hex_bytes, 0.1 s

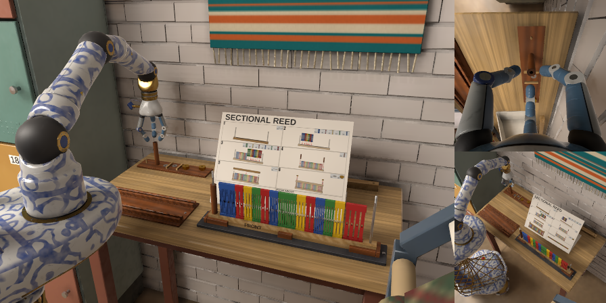R -300 536 1419, -1 100 -1, 79 1 61, 38, tips 0 -27 147, 23 13 146, -23 14 147. Base. Camera 664, -1 39 92, 100 3 0

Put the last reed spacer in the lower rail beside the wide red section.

800800800800800800BD3800800800800800800800800800800800800
